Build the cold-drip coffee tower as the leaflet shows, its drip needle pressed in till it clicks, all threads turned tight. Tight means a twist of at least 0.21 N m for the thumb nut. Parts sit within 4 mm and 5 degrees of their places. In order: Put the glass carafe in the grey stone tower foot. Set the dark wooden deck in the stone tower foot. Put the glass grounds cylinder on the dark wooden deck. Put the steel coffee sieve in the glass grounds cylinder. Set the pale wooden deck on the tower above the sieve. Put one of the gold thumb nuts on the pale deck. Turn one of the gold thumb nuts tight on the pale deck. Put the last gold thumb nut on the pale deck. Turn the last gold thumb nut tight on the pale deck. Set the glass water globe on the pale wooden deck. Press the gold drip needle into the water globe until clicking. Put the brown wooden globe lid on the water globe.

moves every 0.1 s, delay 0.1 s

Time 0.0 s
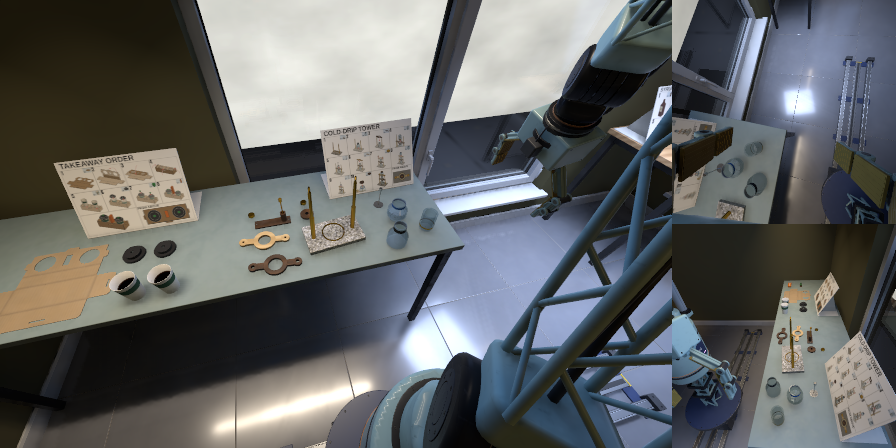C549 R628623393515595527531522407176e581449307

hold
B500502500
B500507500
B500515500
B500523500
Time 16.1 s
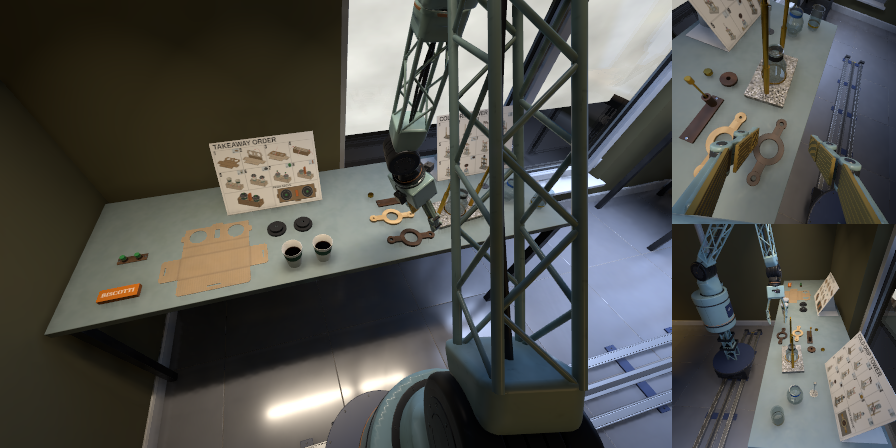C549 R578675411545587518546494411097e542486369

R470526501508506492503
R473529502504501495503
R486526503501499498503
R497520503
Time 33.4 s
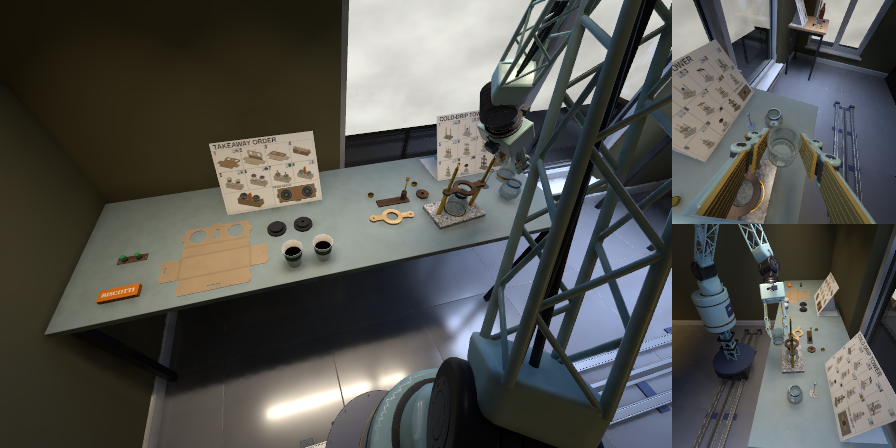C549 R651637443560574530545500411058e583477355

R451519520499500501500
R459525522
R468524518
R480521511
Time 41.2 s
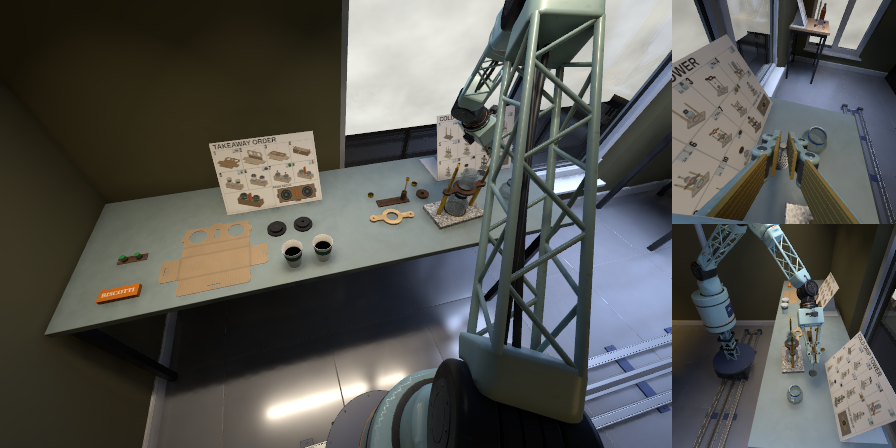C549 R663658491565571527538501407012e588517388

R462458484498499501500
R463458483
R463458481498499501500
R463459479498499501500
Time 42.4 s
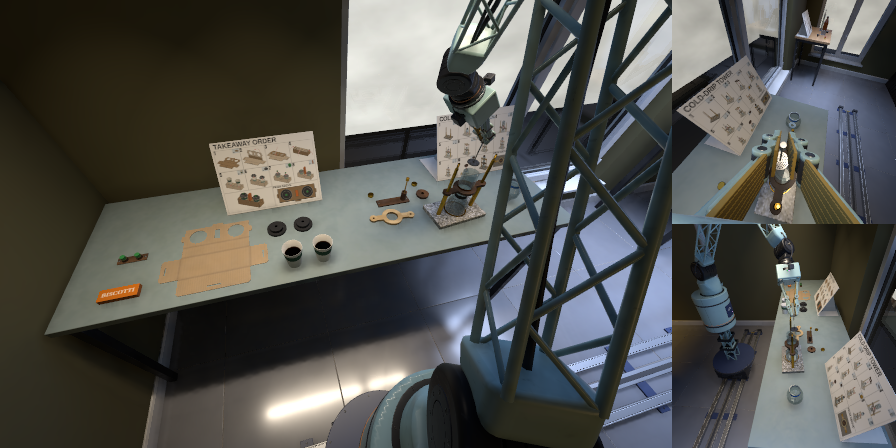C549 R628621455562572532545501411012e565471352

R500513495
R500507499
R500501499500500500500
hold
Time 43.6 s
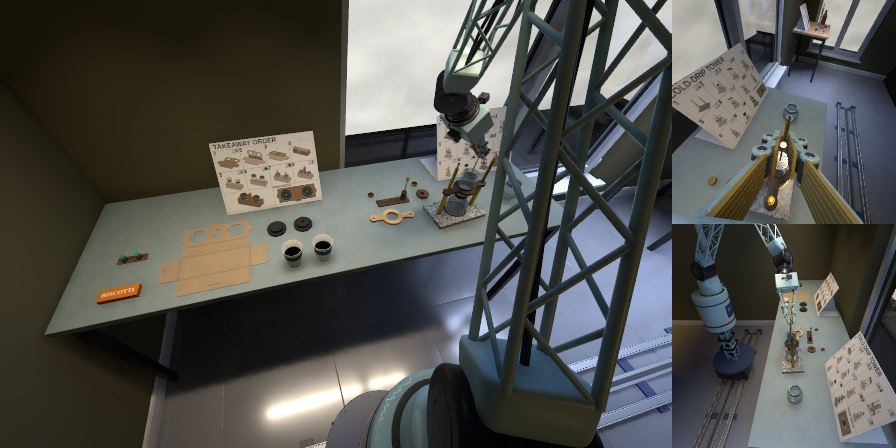C549 R629634453562572531544500410012e566476358

R500528500
R499525500
R500519500
R500513499
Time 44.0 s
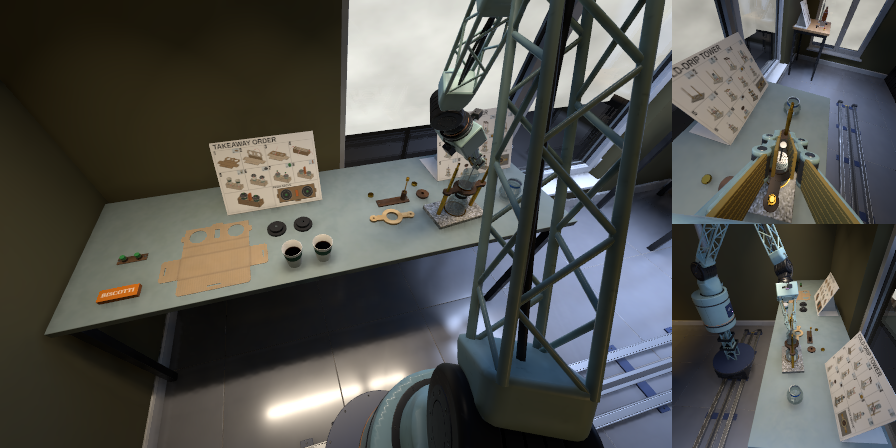C549 R629646453562572531544500410012e567483366

R500508499
R500505500
R500504500
R500503500
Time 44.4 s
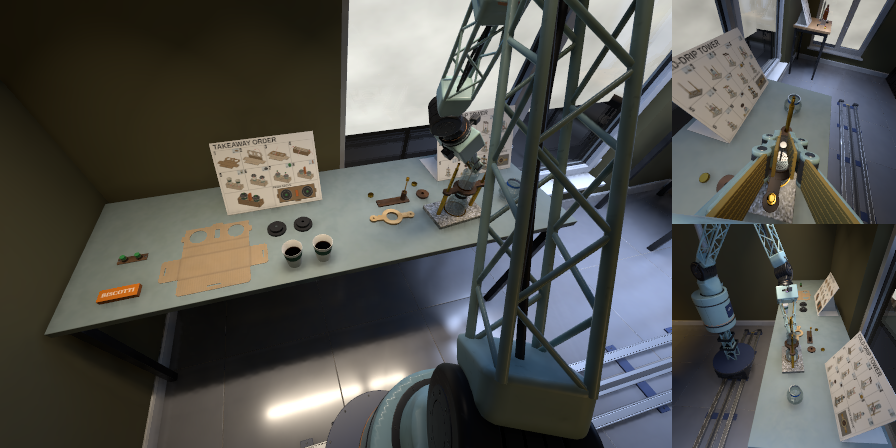C549 R629649453562572531544500410012e568486368

hold
hold
hold
R500501500500500500513
hold
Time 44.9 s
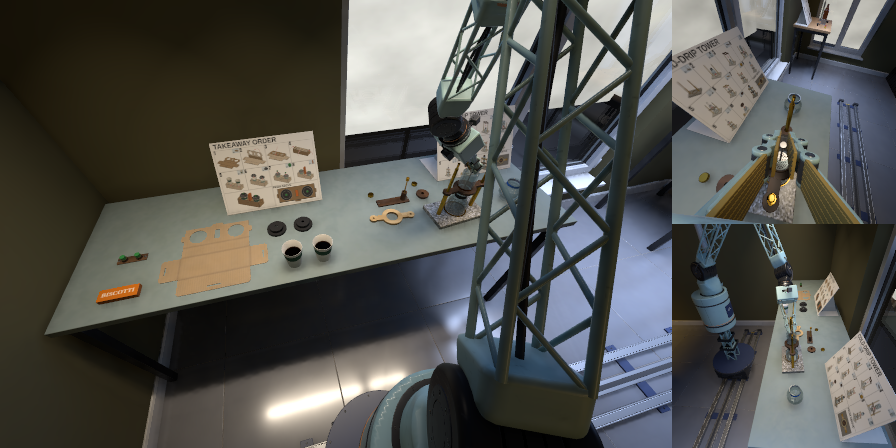C549 R629650453562572531544500410012e568486368

hold
hold
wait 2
R492490496
R483479492
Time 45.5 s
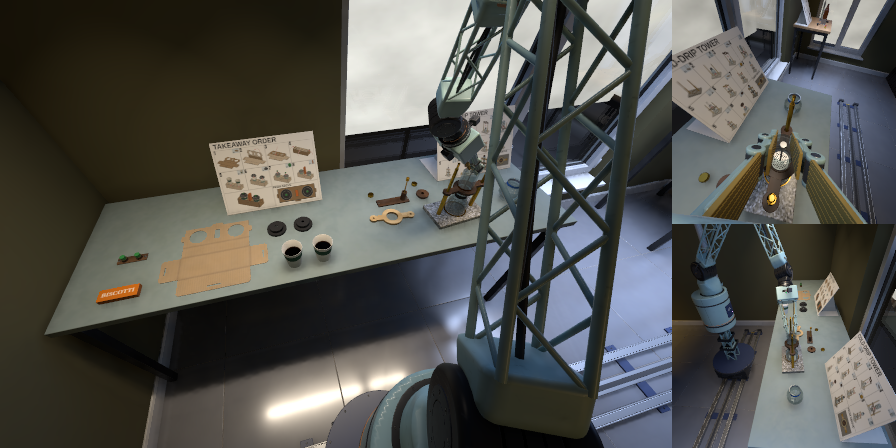C549 R629650453562572531544500410026e568486369

R474467487
R471464486499500500503
R469460485499499501500
R467460485499498501515
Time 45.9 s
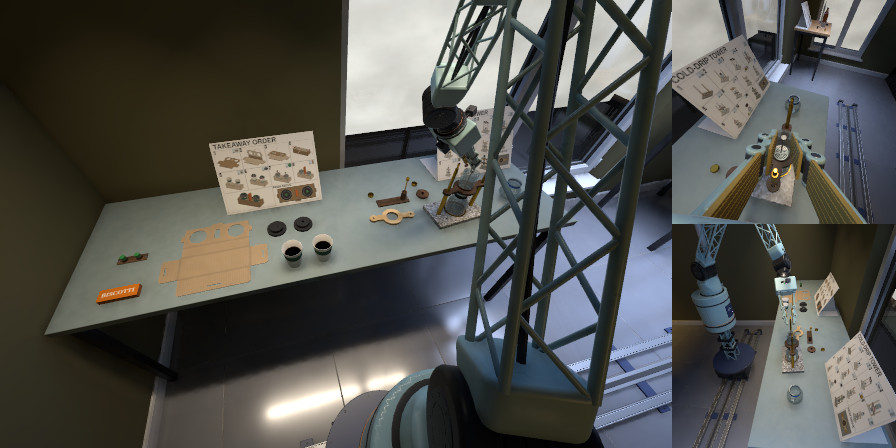C549 R619638448562572531545501411026e561477359

R461474485498497501500
R454493487498497501515
R453514490498497501500
R456529492498497502516
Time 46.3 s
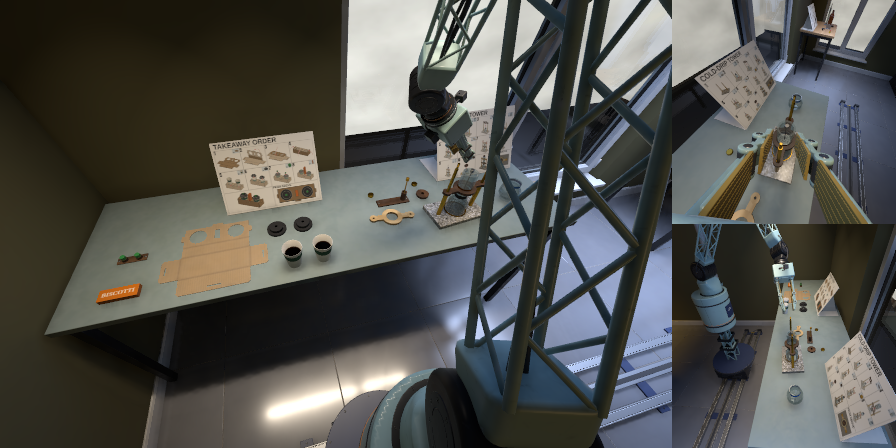C549 R603627442559573534549501413050e552467348

R460541495498496502500
R462543496499495502516
R463544496499495502500
R463544496498496502517
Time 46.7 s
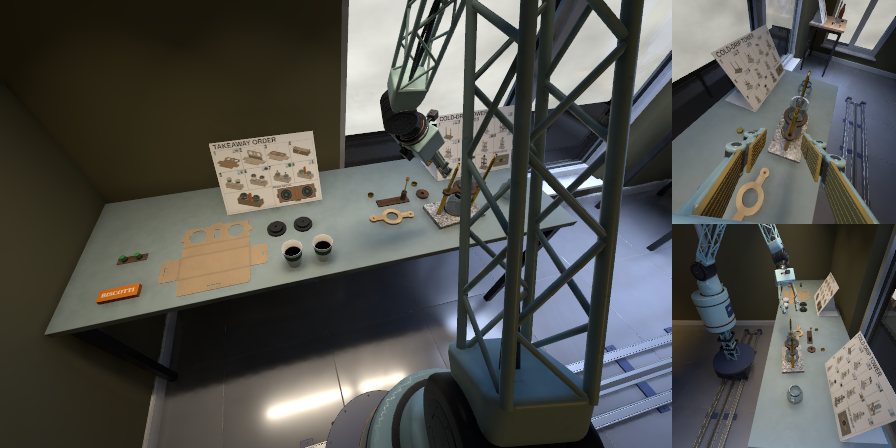C549 R586642439557574536554500416075e542474355

R463544496498496503500
R464544496499495503511
R465543495499495503500
R463544496499495502500
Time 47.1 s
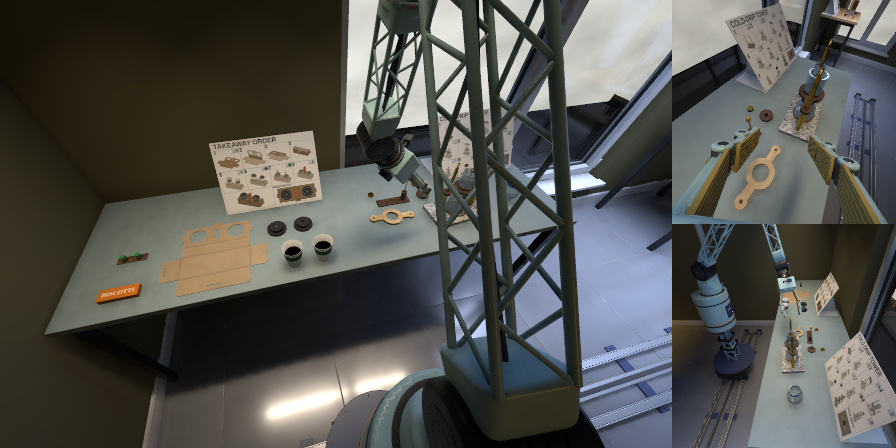C549 R571660437553575538558500419099e532485367

R463543496499496502500
R466542497499496502500
R473539499
R481535502
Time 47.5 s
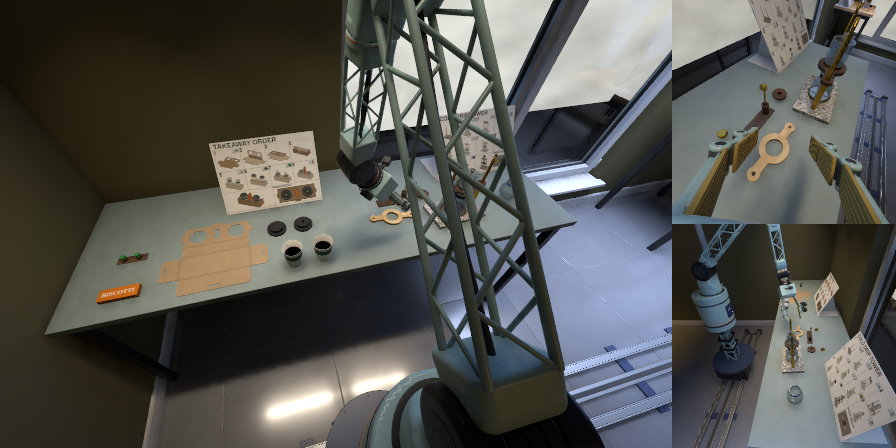C549 R556678436551576540563499422099e520498376

R492527504
R501518505
R504509503
R502504502
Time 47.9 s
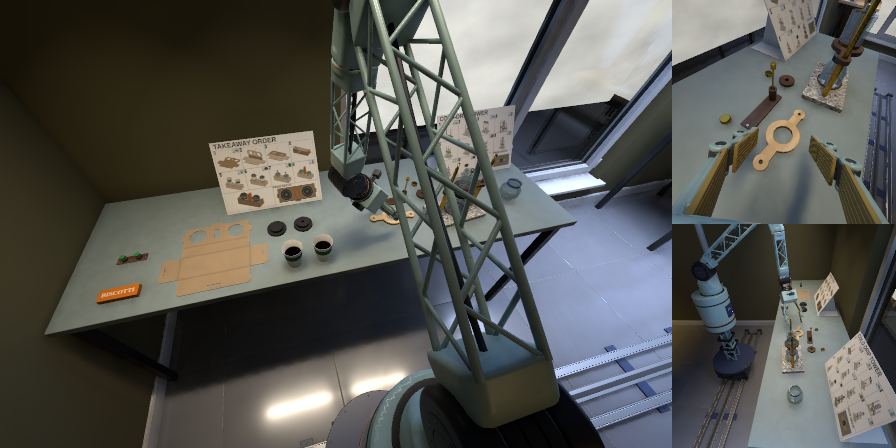C549 R552690437550577540563499423099e515509383

hold
hold
hold
R505507504
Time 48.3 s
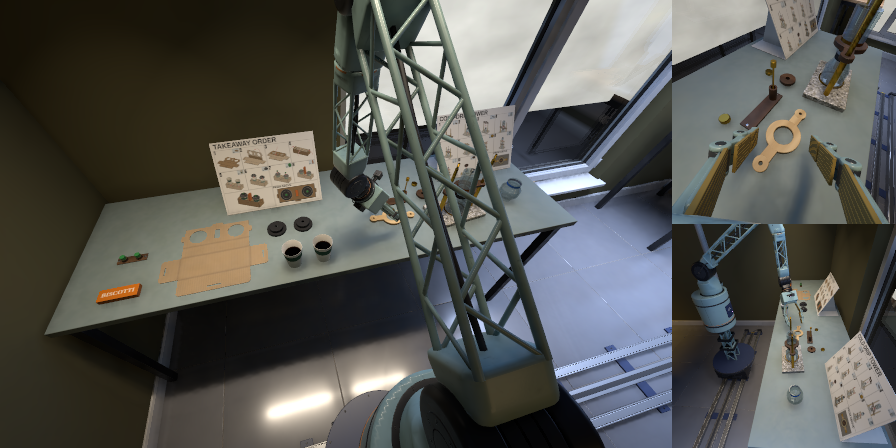C549 R552691437549577540564500423099e516509384

R510516509
R514522512500500501500
R513522511
R512518510
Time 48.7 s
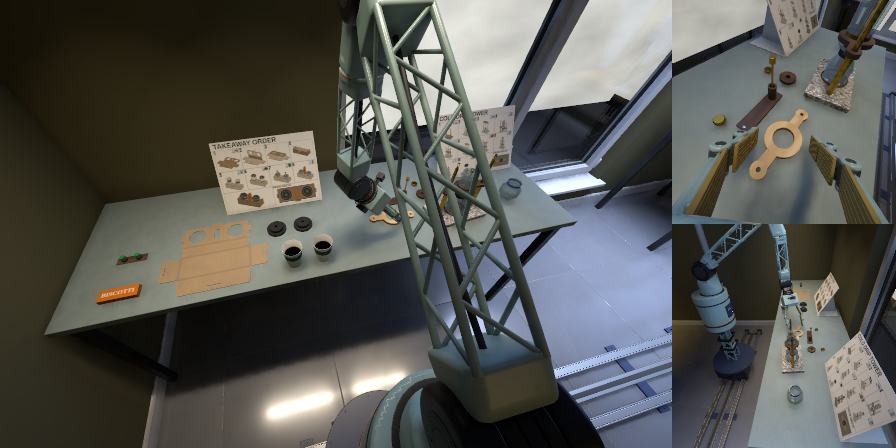C549 R556696440549578540563499423099e519514388

R510516508
R508511506
R506509504
R503506503
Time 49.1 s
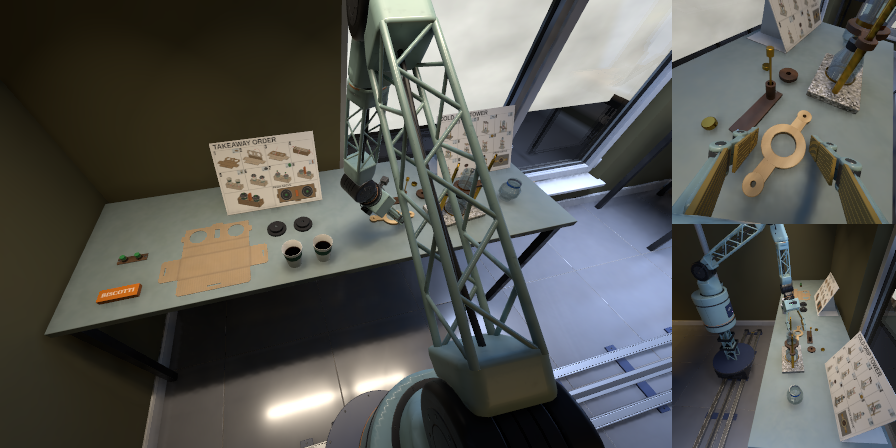C549 R560703444549578540563500423099e522521393

hold
hold
R500500499500500500460
R500500500500500500460
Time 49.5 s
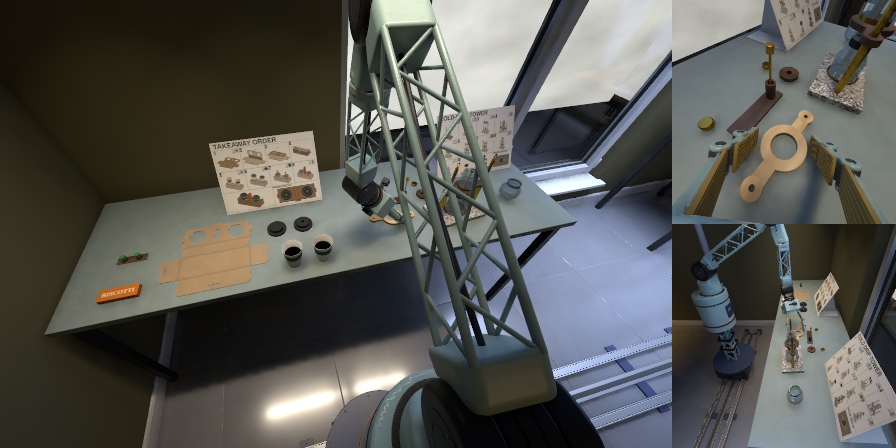C549 R561705445548578540564500423099e523522393

R500500500500500500460
hold
R500500500500500500460
R500500500500500500490
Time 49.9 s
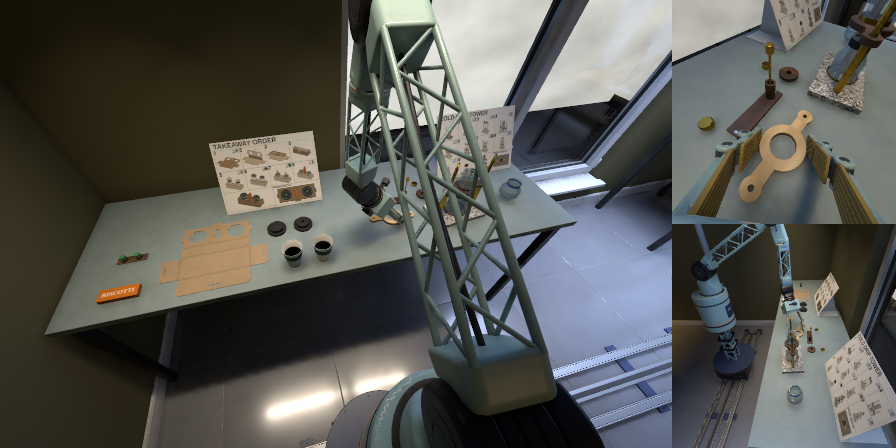C549 R561705445549578540564500423086e523522393

R500500500500500500490
R500500500500500500490
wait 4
R502485501
R506470503
R515458506
R524455511500500500500
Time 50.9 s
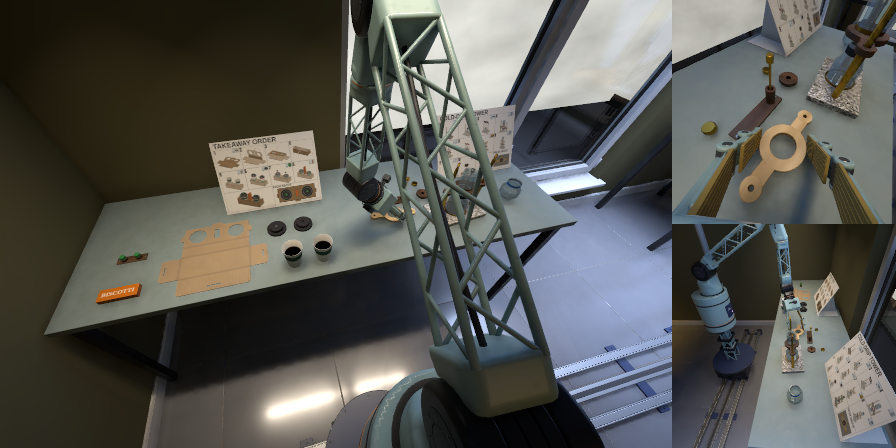C549 R562699445549577540564500423086e524517391

R530454514500499500500
R533453515500497500500
R533455516500497500500
R533454516501497500500
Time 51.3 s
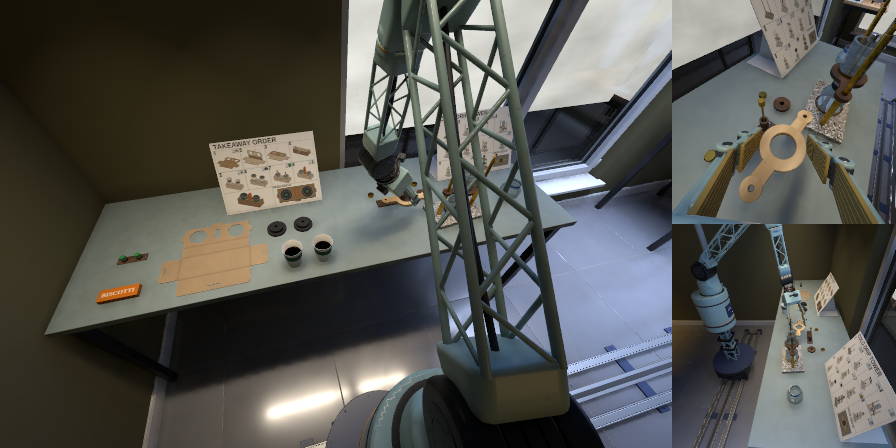C549 R573680450547578541566500425086e537501381

R532454515501497499500
R533454515501496499500
R534455515501496499500
R534454514501497499500
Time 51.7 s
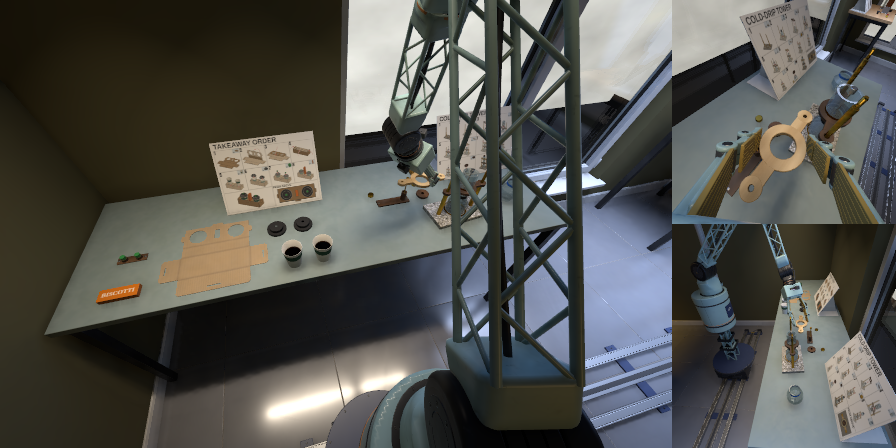C549 R587661457545578544569500428086e549487371

R535455513501497499500
R536456511500497499500
R539457508500497500500
R541460503501496500500
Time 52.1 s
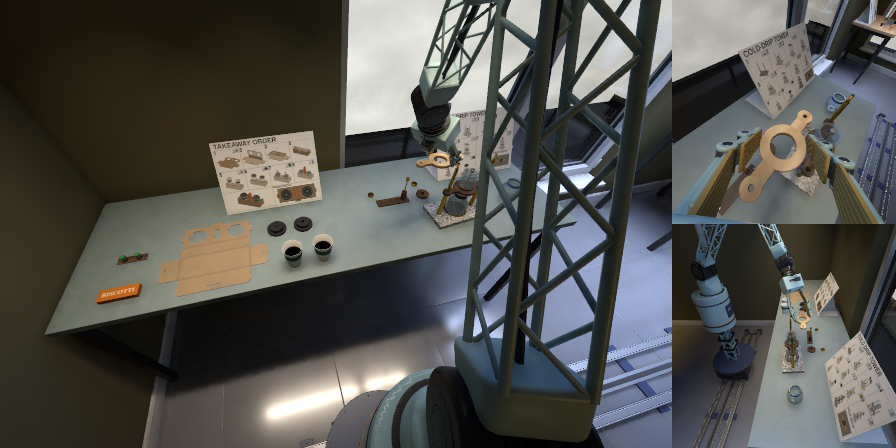C549 R601642462543578546573500432086e559477360

R544468493
R545479483501497499500
R541491477
R534501476500499499500
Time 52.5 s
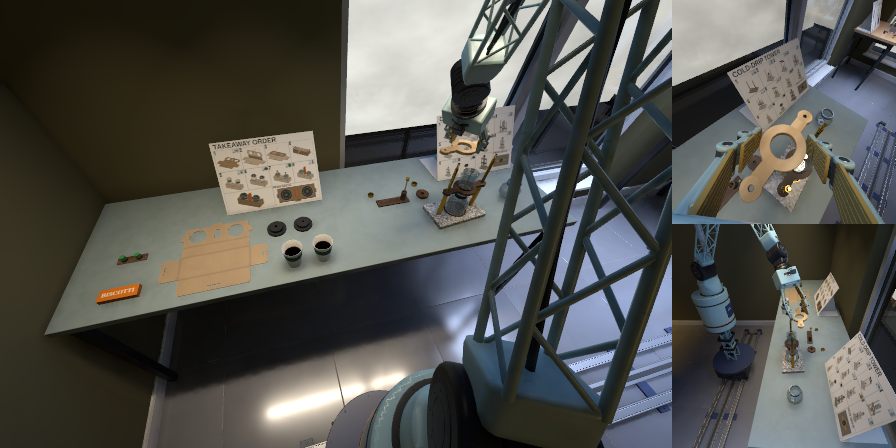C549 R619629460540578548576501435086e570469349

R521510483
R510513492
R503511497
hold
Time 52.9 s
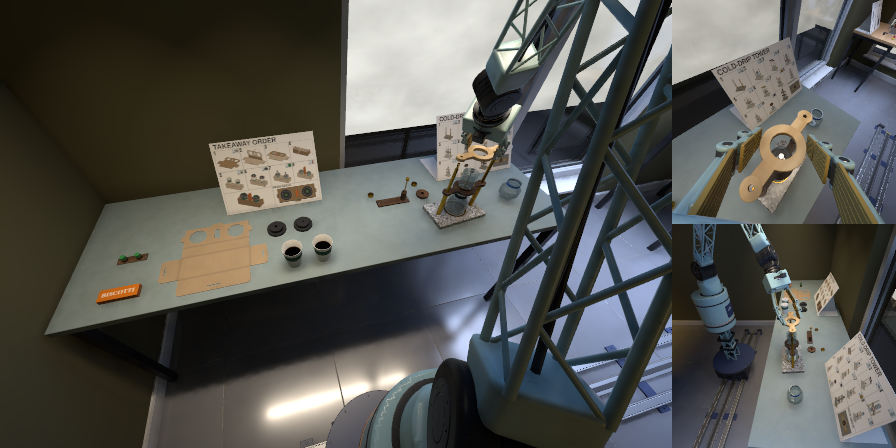C549 R629631453540577549577501437086e577469346

R500501499
R500501500
R500501500500500501500
R500500500
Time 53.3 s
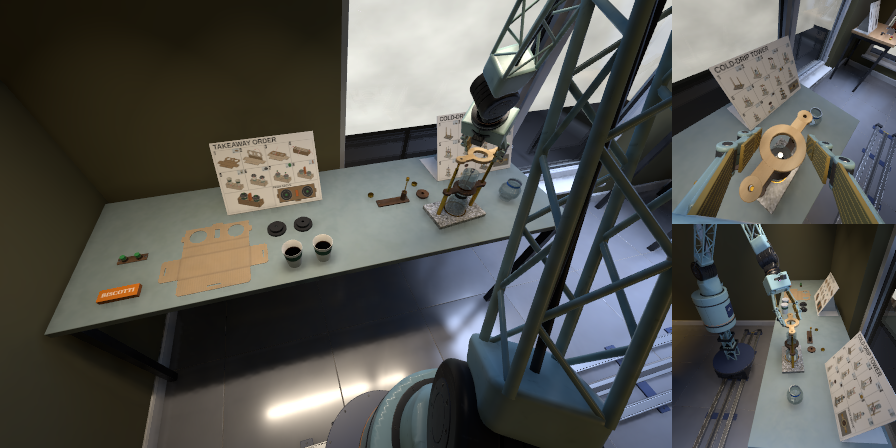C549 R629633453541577549577500436086e577470347

hold
hold
R500502500499500500500
R499504500
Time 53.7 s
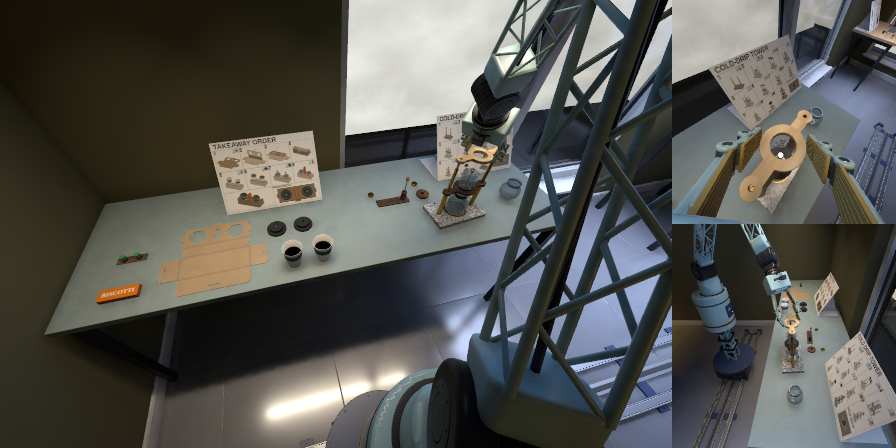C549 R629633453540578549577501436086e577470347

R499505500
R500505500
R500505500
R500505500
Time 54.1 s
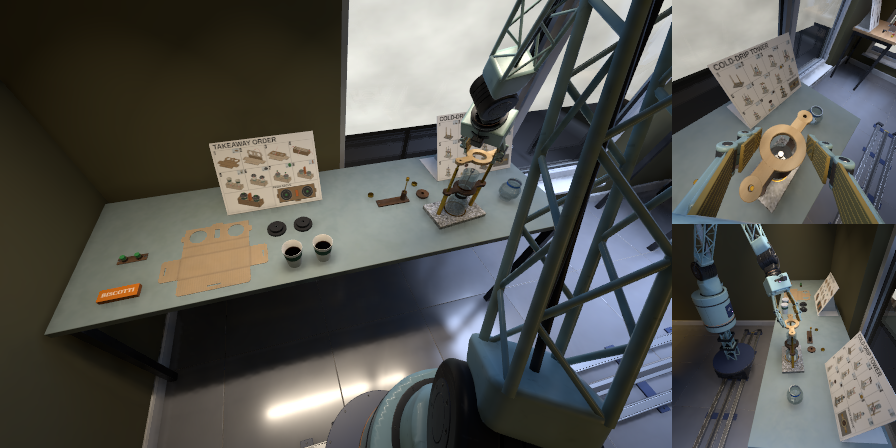C549 R629634453540578548577500436086e577471349

R500503500
R500501500
hold
hold
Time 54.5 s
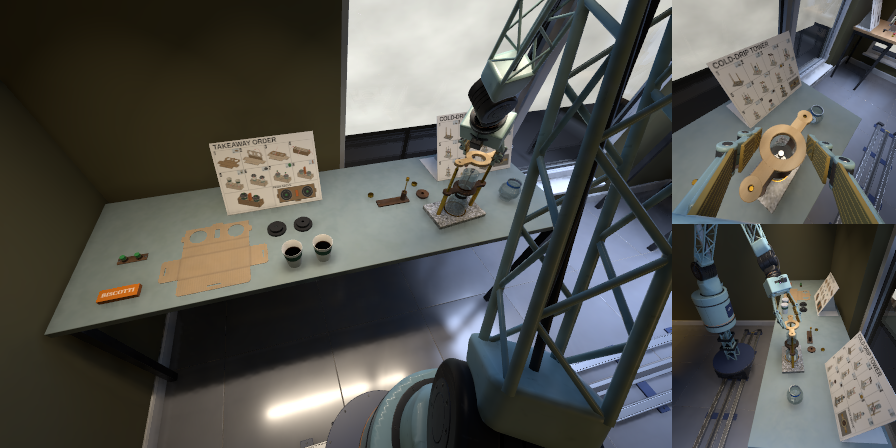C549 R629636453540578548577500436086e578472350

R500500500
hold
hold
hold
R500504500
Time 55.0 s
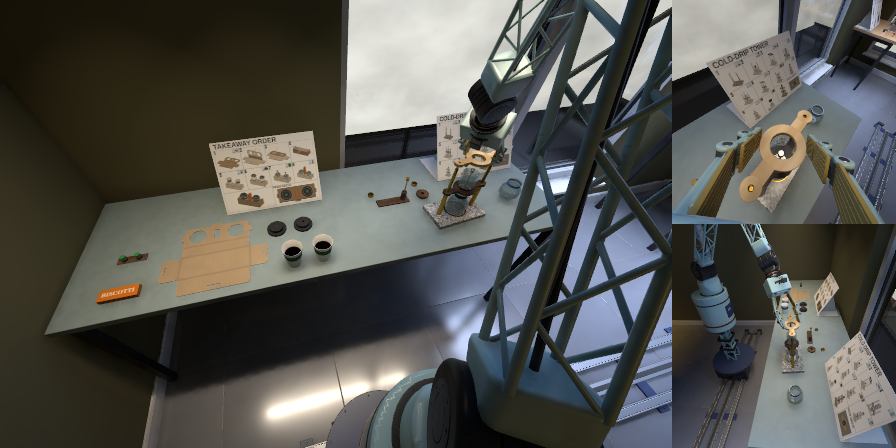C549 R629636453540578548577500436086e578472350

R500508500
R500509500
R500508500
R500505500
